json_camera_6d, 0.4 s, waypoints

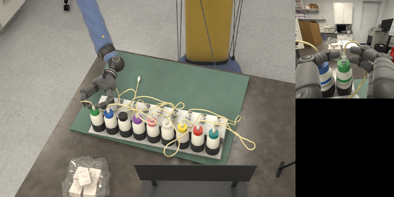R -241 35 1781, -36 75 -56, -92 -19 34, 22, tips 0 -23 158, 15 22 160, -15 22 160. Base. Camera 1548, -8 -64 -77
{"arm": {"position": [-0.241, 0.035, 1.781], "rotation": [-0.148, -0.633, -0.760, -0.922, -0.190, 0.338], "gripper": 0.022, "thumb": [0.000, -0.023, 0.158], "index": [0.015, 0.022, 0.160], "middle": [-0.015, 0.022, 0.160]}, "base": [0.000, 0.000, 0.000]}

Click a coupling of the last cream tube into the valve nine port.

{"arm": {"position": [-0.226, 0.008, 1.795], "rotation": [-0.148, -0.632, -0.760, -0.922, -0.190, 0.338], "gripper": 0.026, "thumb": [0.000, -0.025, 0.158], "index": [0.015, 0.024, 0.160], "middle": [-0.015, 0.024, 0.160]}, "base": [0.000, 0.000, 0.000]}
